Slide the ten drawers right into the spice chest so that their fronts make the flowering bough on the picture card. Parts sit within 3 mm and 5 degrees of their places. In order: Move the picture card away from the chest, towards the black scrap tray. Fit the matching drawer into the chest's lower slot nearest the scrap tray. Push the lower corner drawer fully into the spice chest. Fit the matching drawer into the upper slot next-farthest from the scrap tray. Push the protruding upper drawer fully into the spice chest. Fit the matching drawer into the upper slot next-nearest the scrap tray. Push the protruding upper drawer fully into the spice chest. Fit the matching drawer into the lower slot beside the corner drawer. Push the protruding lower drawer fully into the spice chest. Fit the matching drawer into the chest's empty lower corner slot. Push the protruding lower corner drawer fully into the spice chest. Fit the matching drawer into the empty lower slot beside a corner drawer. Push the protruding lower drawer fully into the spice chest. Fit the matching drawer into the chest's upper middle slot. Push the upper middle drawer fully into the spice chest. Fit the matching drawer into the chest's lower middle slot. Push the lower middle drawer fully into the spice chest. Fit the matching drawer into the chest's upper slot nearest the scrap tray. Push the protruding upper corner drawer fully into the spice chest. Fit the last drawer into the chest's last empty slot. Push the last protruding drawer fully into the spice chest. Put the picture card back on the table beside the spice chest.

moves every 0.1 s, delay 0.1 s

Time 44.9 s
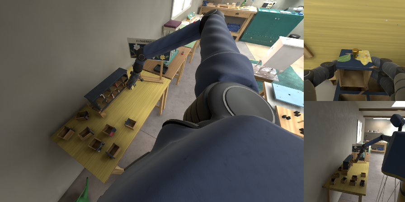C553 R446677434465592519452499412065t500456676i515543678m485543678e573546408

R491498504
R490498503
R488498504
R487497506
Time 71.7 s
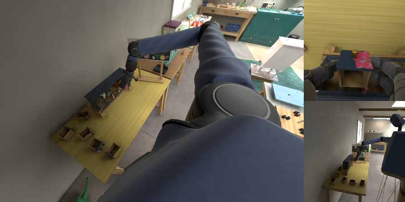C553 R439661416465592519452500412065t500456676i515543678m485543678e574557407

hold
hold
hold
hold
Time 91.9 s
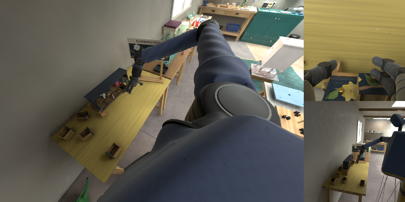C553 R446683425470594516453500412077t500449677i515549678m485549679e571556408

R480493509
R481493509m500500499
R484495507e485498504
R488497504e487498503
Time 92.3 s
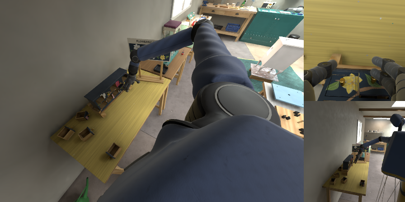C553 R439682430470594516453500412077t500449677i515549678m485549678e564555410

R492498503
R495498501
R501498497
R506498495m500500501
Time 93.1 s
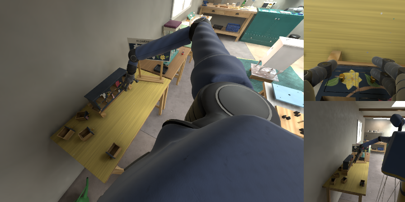C553 R437681430470594516453500412078t500449677i515549678m485549678e562554410

hold
hold
hold
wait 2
R507499490500499500500t500497500i500503500m500503500
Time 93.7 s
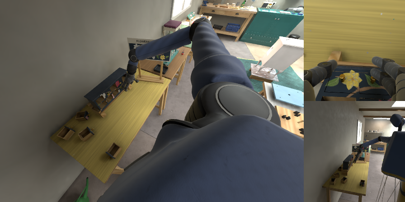C553 R437681430470594516453500412078t500449677i515549678m485549678e563554410

R512499479500498500500
R505500465500495500500
R491501454500492500500e494502502
R479503448500489500500e481503504
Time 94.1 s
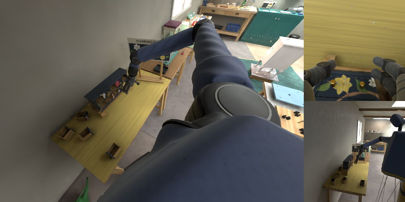C553 R439682420469594514458500409083t500447677i515552678m485552678e566555409

R473503446500487500500e475503505
R474505444500485500500e476506505
R476504444500483501500e477505504
R478503443500482501500
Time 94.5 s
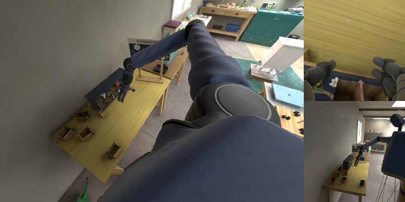C553 R429684397466594508477500403083t500446677i515552678m485552678e556556412

R478502443500481501500
R478502443500480501500e473507503
R478502443499480501500e470506502
R476501444499480501500e466506501
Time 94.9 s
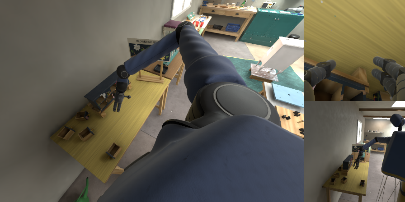C553 R420685373464593498506501400083t500446677i515552678m485552678e543559413

R475501445500480501500e462506500
R473502445500480501500e458506499
R471503446499480501500e454508496
R468505449499481501500e451508494
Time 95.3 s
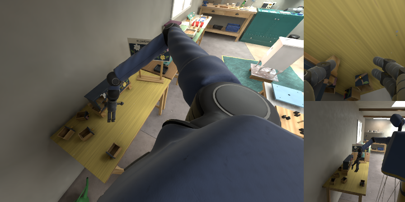C553 R409687349465593488535500406083t500446677i515552678m485552678e525561413

R465505452499482501500
R459505457500483501500
R453503462500484501500e444506486
R447497474500485500500e444498484
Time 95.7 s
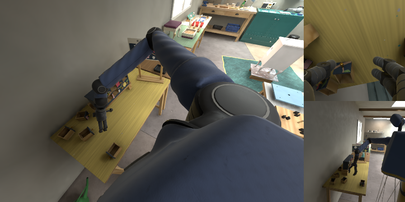C553 R393689330469592478558500419083t500446677i515552678m485552678e501564409

R445493485500486500500e449495483
R450494495499490501500e461498485
R459499501499493501500e470501487
R474507503500496501500
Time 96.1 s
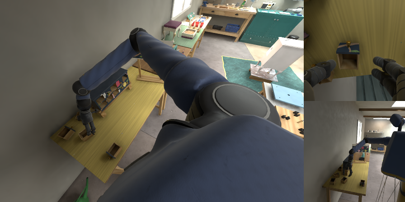C553 R373688324473592472571499430083t500446677i515552678m485552678e480563402

R489512501
R498509500
hold
hold
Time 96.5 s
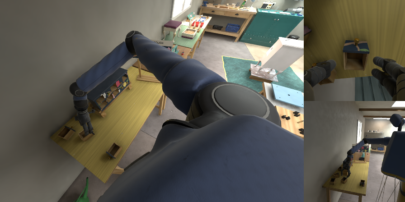C553 R366692325474592471574500433083t500446677i515552678m485552678e474565399

R500499498
hold
hold
hold
hold
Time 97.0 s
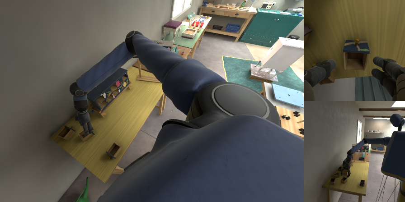C553 R366692325474592471574500433083t500446677i515552678m485552678e474566399

R501506498
R502514497
R502523497
R502526498
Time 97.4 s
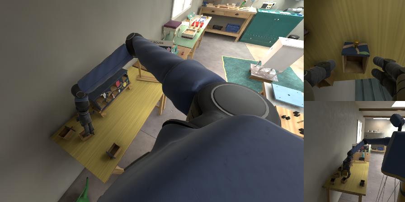C553 R366697325474592471574500433083t500446677i515552678m485552678e474568399

R501523498t500504500i500497500m500497500
R501517498t500502500i500498500m500498500e497509497
R501509498t500506500i500496500m500496500e497504498
Rt500500499i500499500m500499500e499503499
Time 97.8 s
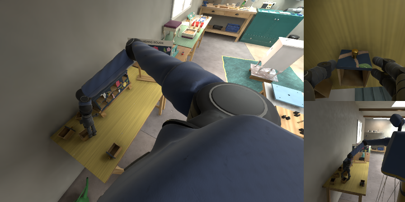C553 R367706325474592471574500433079t500449677i515550678m485550678e473574397

Rt500499500
Rt500505500i500495500m500495500
Rt500505500
Rt500505500i500495500
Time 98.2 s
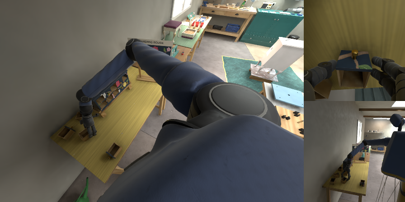C553 R367706325474592471574500433073t500452677i515547678m485547678e473574397

Rt500505500i500495500m500495500
Ri500497499m500497499
Rt500510499i500492499m500492499
Rt500516497i500488498m500488498
hold
R500495499t500517497i500486498m500487498
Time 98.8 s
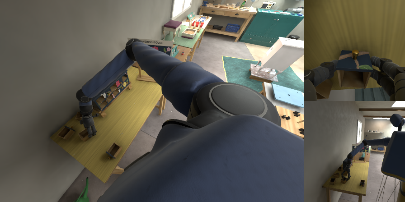C553 R367706325474592471574500433065t500456677i515544678m485544678e473574397

R500488499t500516497i500487498
R500480499t500515497m500488498
R500472498t500514497i500488498
R500471498
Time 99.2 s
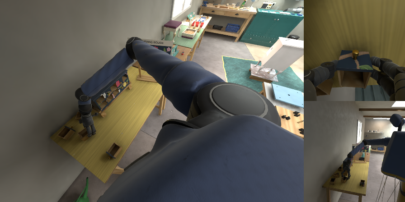C553 R367702325474592471574500432065t500456677i515544678m485543678e474572398

R500477498i500489498m500489498
R499485499
R500493499
hold
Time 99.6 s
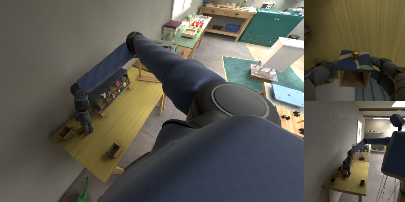C553 R367692325473592471574500432065t500456676i515543678m485543678e474566400

R500499499
hold
hold
R504488497500502500500
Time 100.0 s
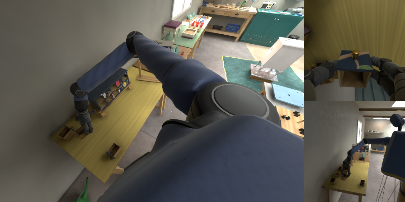C553 R367692325474592471574500433065t500456676i515543678m485543678e475566400

R511479497500505500500e512487507
R527483499500511500500
R543492502500518500500
R550493511499526500500
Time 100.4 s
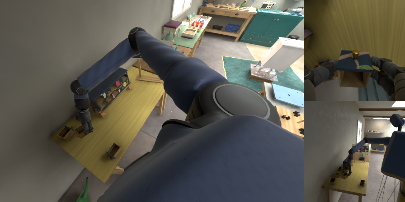C553 R373686325471592474568500426065t500456676i515543678m485543678e481562403

R549489519499530500500e554501517
R546486522499533500500e549497513
R543485521500535500500e542497510
R542489520500535500500e535497507
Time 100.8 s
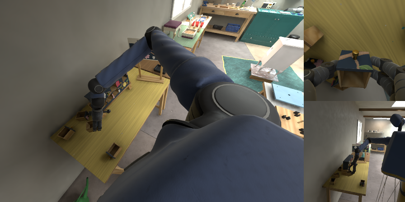C553 R390683331463592485537500407065t500456676i515543678m485543678e502563409

R540491522500535500500e528495505
R535493533500533499500e527494505
R527495544500528499500e528491504
R517497545500522499500
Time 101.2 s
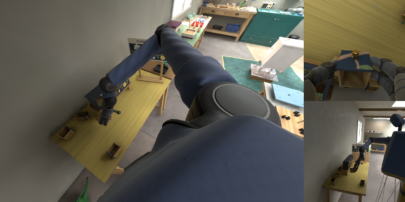C553 R410678345460591508479499402065t500456676i515543678m485543678e515561412

R507497539501517500500
R496497526501511500500
R489498514
R491498505501501499500
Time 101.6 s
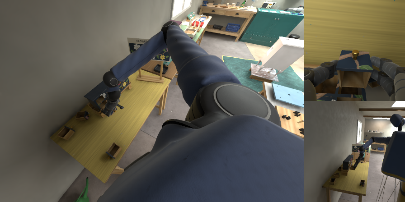C553 R413677361463591518454499411065t500456676i515543678m485543678e522559413

R497498500
hold
hold
R496498501
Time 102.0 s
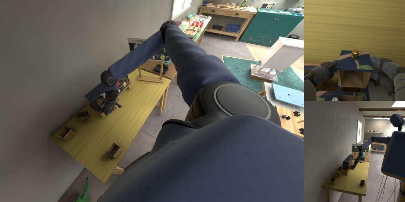C553 R412677364464591519454500411065t500456676i515543678m485543678e521558413

R491498504
R489498505
R490498504e496497499
R489498504e495496499
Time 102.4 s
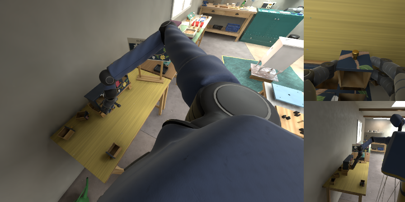C553 R409677365464591519454500411065t500456676i515543678m485543678e519558413

R488498504e495500498
R486497506
R487500506
R488498505
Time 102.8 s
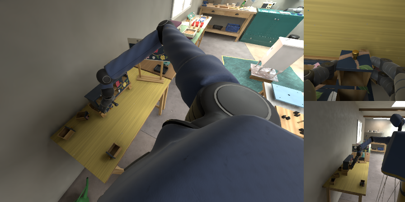C553 R403677368464591519453500411065t500456676i515543678m485543678e516558412

R491498503
hold
hold
R500498498
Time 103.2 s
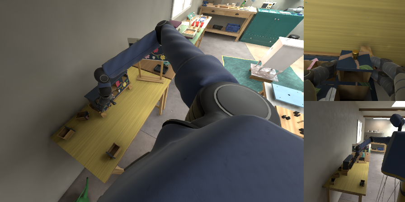C553 R400677370464591519454500411065t500456676i515543678m485543678e514558412

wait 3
R500499498
R499499498
hold
hold
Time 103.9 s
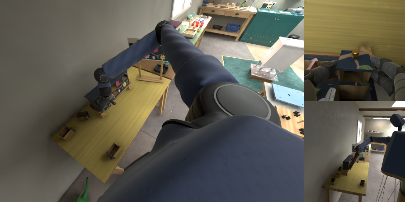C553 R399677370464591519453500411065t500456676i515543678m485543678e514558412

hold
Rt500507499i500494500m500494500
Rt500501500i500499500m500499500
Rt500499500i500502500m500502500
Rt500497500i500503500m500503500
Rt500497500i500504500m500504500
Rt500495500i500504500m500504500
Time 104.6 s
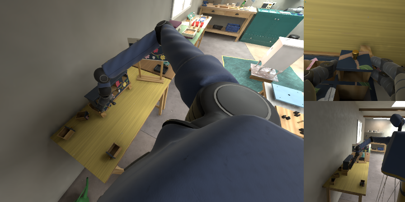C553 R399677370464591519453500411069t500454676i515546678m485545678e513558412

hold
hold
hold
hold
R503499497
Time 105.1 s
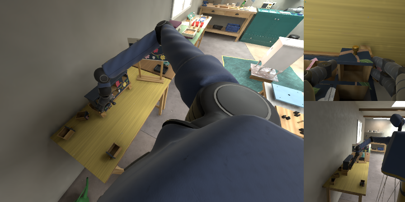C553 R399677370464591519454500411077t500449676i515549678m485549678e514558412

R509499493500500499500
R517502489499501498500
R525505487499501497500e510502501
R531508489498500496500e516501502
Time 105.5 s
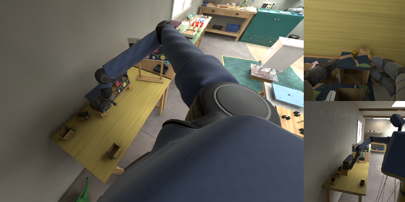C553 R403678368465592518453500412077t500449676i515549678m485549678e515558412

R534507496498500496500
R531507506
R524506516
R513504518
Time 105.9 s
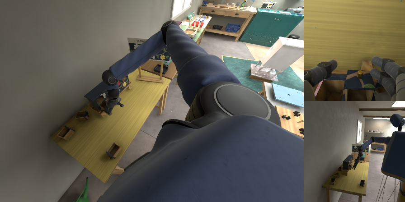C553 R417681367469594517453500412077t500449676i515549678m485549678e524559413

R501501516
R490497512e501496501
R483494509e493494501
R480493509
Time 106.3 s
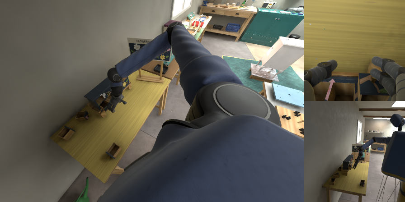C553 R418683374470594516453500412077t500449676i515549678m485549678e529559413

R481494509
R483495508
R487497506
R491498504
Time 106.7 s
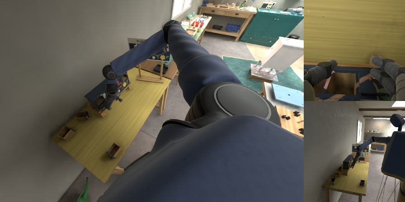C553 R410681379470594516453500412077t500449676i515549678m485549678e524558413

R493498502
R498498499
R504498497
R506499495m500501500
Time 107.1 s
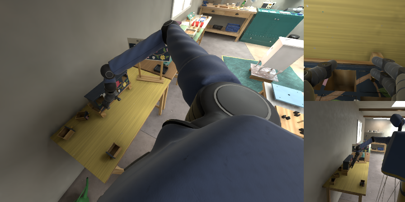C553 R408681380470594516453500412077t500449676i515549678m485549678e523558413

R504499496
hold
hold
hold
R508499492500496500500t500497500i500503500m500502500e509499500
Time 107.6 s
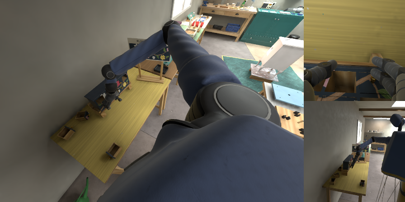C553 R409681379470594516453500412078t500449676i515549678m485550678e524558413

R515499484500491500500e517499501
R516499476500481500500m500502500e523500502
R513500469500471500500e524502502
R507500467500463501500e520502500
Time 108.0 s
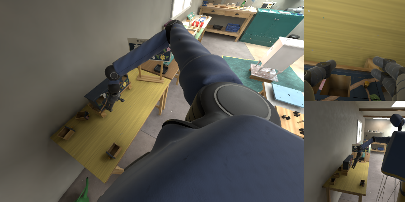C553 R414681373468594512467500406082t500447676i515551678m485551678e529557413

R502500467500460501500
R500500469500458501500
R500500470500458500500e498497501
R501501472500458500500e489495500
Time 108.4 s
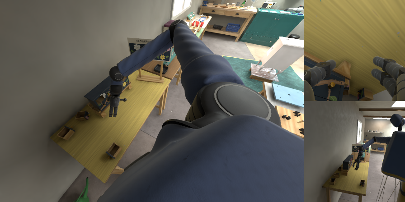C553 R416681359466594492524501403083t500446676i515552678m485552678e533557414

R501500473499458501500e483494499
R501499474499458501500
R502499474500458500500
R502501474500458500500e461490498
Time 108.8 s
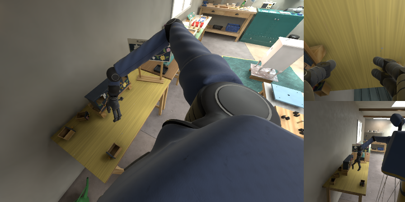C553 R417683348476593473576500436083t500446676i515552678m485552678e526556413

R501499475500458500500e456487495
R500499476500458500500e451486493
R500498475500458499500e443484488
R500500474500458499500e439485484
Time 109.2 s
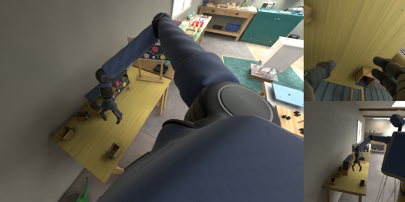C553 R419682337497593464600501493083t500446676i515552678m485552678e507549411

R500500473500458500500e438483480
R501499473500458500500
R500499474500458499500
R500501473501458499500
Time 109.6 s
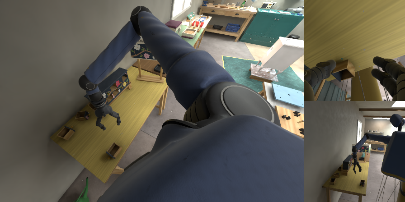C553 R420682327519593468585501553083t500446676i515552678m485552678e481541403

R501501472501458499500
R502501471500458500500
R502501471500458500500e440486453
R503502470501458500500e441485449
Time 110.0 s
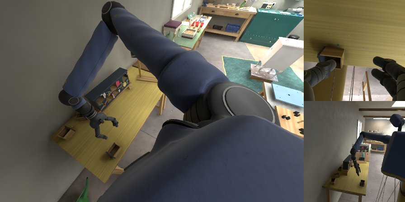C553 R421683316535593486536501593083t500446676i515552678m485552678e454535387

R503501469501459500500
R503500468501459499500
R504499466501459499500
R505498464501459500500e460498448
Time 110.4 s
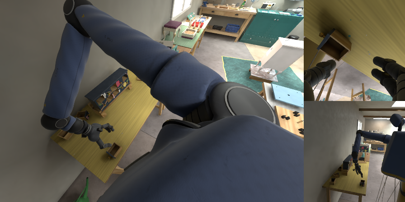C553 R422684305537592510474500597083t500446676i515552678m485552678e430529365

R506498463501460500500e467510456
R505503466500465500500e472515458
R504510471500472500500
R503514482500483500500
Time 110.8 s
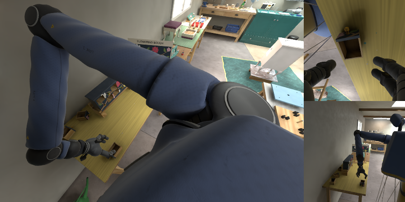C553 R424684291526592529425500566083t500446676i515552678m485552678e415531344

R502514490500492500500
R501509497
hold
hold
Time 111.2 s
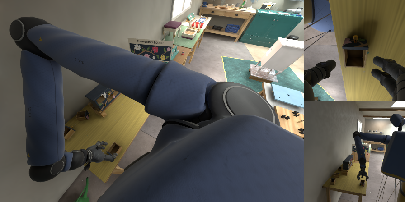C553 R424690287521592533415500552083t500446676i515552678m485552678e410536336

hold
R500499498
hold
R500501498
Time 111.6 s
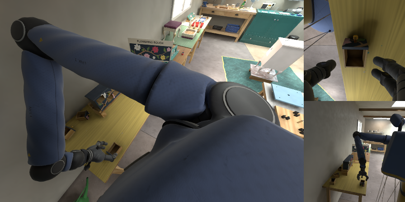C553 R424690286520592533415500553083t500446676i515552678m485552678e409536336

R500507498501499500500e501518506
R500516497501497500500e502534511
R499524497500497500500e500534503
R499529497500498500500t500501500i500499500m500499500e497528497
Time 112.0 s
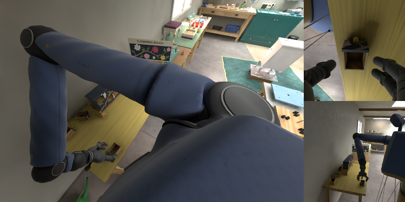C553 R424694286520592533414500551083t500446676i515552678m485552678e410544338

R499526497t500504500i500497500m500497500e497524495
R500519497t500501500i500499500m500499500
R501509499t500505500i500496500m500496500
Rt500499500i500499500m500499500
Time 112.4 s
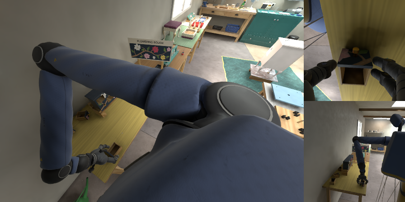C553 R424704285520592534413501550079t500449676i515550678m485550678e409553336

Rt500499500m500501500
Rt500504500i500496500m500496500
Ri500495500m500495500
Ri500495500
